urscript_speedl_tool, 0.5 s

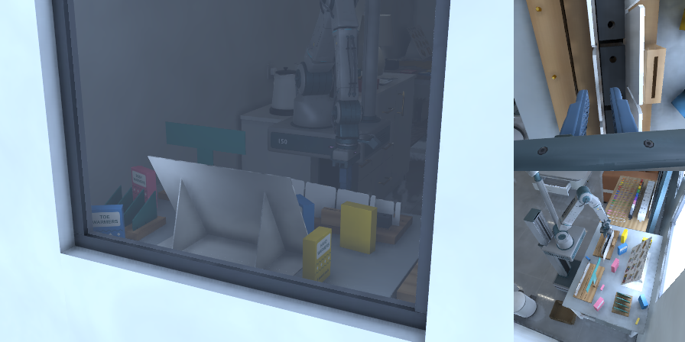R 259 607 1849, 0 100 0, -47 0 -88, 24. Base. Camera 1507, 0 29 96, 100 1 0

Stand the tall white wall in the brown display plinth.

speedl(in_tool([0.001, 0.000, 0.057, 0.00, 0.00, 0.00]), a=5)
rq_move(200)
set_base([0.000, 0.000, 0.000])
